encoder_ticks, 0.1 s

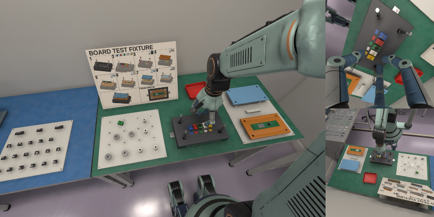R joints 4 0 126 1 43 -4, 331 -27 133, -1 -1 -100, 100 0 -1, 35, tips 0 -46 147, 13 8 147, -14 8 147. Torso joints 165. Base. Head -10 56. Camera 50 198 643, 55 -10 -83, -17 -98 0
2096,2047,3482,2054,2541,1997,35,0,-46,147,13,8,147,-14,8,147,165,0,0,2048,1934,2684

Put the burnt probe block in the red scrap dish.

2099,2048,3481,2061,2541,1990,35,0,-46,147,13,8,146,-13,8,146,165,0,0,2048,1934,2684
